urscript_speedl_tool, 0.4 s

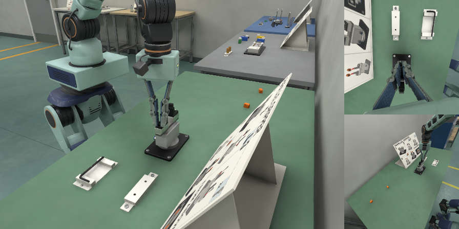R -36 333 591, -1 100 0, -98 -1 18, 8. Base. Camera 455, 0 48 88, 100 0 0

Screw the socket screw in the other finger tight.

speedl(in_tool([-0.002, 0.006, 0.000, 0.02, 0.00, 1.16]), a=5)
rq_move(255)
set_base([0.000, 0.000, 0.000])
